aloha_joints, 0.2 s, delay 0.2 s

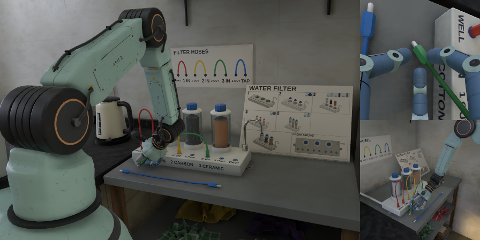R joints -21 56 103 99 42 -75, 453 362 35, 5 75 -66, 100 1 10, 21, tips 0 -20 145, 16 9 145, -15 9 145. Torso joints 318. Base. Camera -201 -547 495, 66 70 -27, 71 -70 -6
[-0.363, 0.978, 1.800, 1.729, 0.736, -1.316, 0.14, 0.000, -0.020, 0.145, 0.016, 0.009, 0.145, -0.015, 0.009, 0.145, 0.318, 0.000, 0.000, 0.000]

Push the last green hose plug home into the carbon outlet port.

[-0.380, 1.013, 1.752, 1.747, 0.727, -1.306, 0.19, 0.000, -0.022, 0.147, 0.019, 0.011, 0.147, -0.019, 0.011, 0.147, 0.318, 0.000, 0.000, 0.000]
